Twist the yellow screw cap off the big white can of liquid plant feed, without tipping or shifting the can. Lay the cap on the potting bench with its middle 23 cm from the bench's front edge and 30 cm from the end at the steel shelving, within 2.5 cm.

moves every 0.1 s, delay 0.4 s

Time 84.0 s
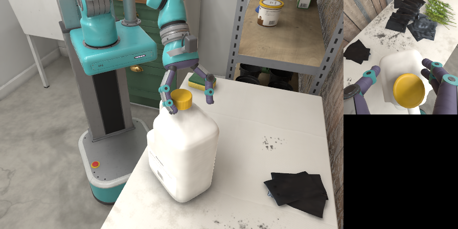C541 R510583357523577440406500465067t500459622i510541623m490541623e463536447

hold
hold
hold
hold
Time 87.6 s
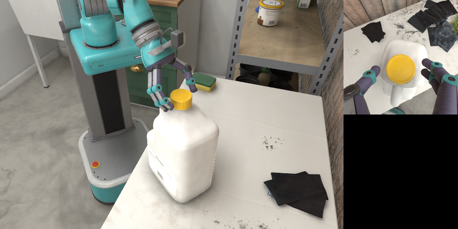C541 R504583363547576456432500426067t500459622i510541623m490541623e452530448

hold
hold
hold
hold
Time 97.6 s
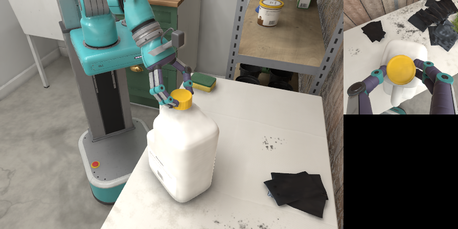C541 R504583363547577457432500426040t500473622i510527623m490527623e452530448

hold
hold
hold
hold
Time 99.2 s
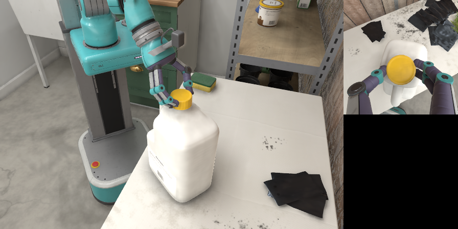C541 R504583363547577457432500426040t500473622i510527623m490527623e452530448

hold
hold
hold
hold
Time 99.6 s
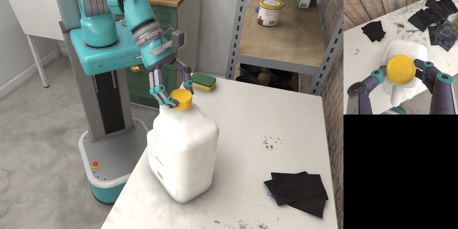C541 R504583363547577457432500426040t500473622i510527623m490527623e452530448

hold
hold
hold
hold
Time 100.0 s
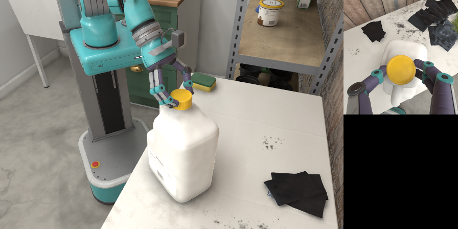C541 R504583363547577457432500426040t500473622i510527623m490527623e452530448

hold
hold
hold
hold
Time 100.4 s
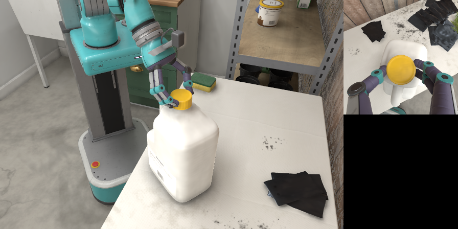C541 R504583363547577457432500426040t500473622i510527623m490527623e452530448

hold
hold
hold
hold
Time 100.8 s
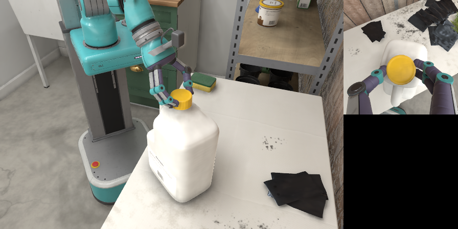C541 R504583363547577457432500426040t500473622i510527623m490527623e452530448

hold
hold
hold
hold
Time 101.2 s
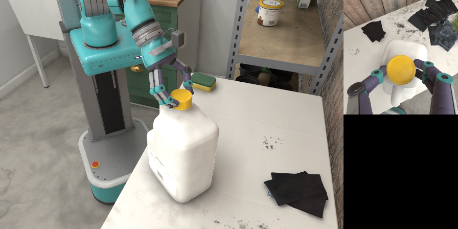C541 R504583363547577457432500426040t500473622i510527623m490527623e452530448

hold
hold
hold
hold
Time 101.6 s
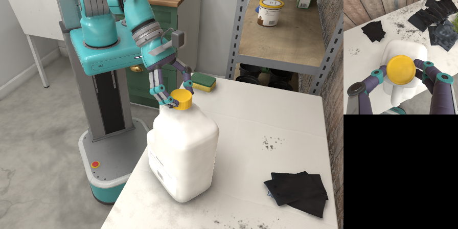C541 R504583363547577457432500426040t500473622i510527623m490527623e452530448

R498495501t500528489i500477493m500478494
R498497501t500524492i500481495m500481496
R499498501t500521494i500484496m500484497
R499500500t500518494i500485496m500485497
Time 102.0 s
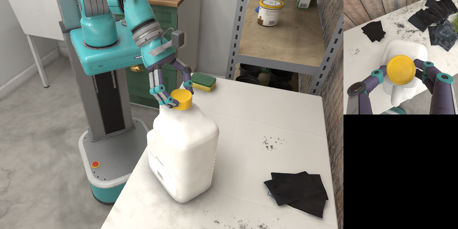C541 R504583363547577457432500426040t500473622i510527623m490527623e452530448

Rt500517495i500486497m500486497
Rt500516496i500487498m500487498
Rt500515496i500488497m500488497
Rt500514497i500488498m500489498
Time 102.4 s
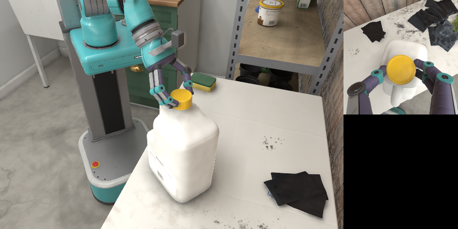C541 R504583363547577457432500426040t500472622i510527623m490527623e452530447

Ri500489498
hold
Rm500490498
hold
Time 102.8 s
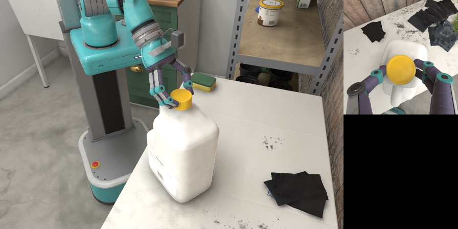C541 R504583363547577457432500426041t500472622i510527623m490527623e452530447

Rt500510498i500492499m500492499
Rt500503500i500497500m500497500
Rt500499500i500501500m500501500
Rt500498500i500502500m500502500
